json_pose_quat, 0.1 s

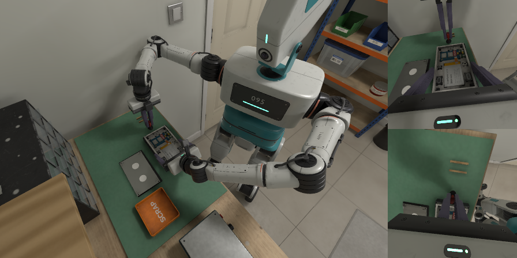R 317 -417 945, 6 -2 -100, -93 35 -6, 12. L 374 -257 928, -29 -77 -56, -94 35 0, 116. Base. Camera 680 64 1648, -51 -32 -80, -53 85 0
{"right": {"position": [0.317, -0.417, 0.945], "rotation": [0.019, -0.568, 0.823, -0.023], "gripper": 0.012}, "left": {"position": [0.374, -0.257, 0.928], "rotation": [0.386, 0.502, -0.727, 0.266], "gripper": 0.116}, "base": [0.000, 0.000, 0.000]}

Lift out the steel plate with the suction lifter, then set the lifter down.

{"right": {"position": [0.315, -0.419, 0.922], "rotation": [0.003, -0.568, 0.823, -0.003], "gripper": 0.000}, "left": {"position": [0.374, -0.256, 0.917], "rotation": [0.379, 0.504, -0.730, 0.262], "gripper": 0.106}}
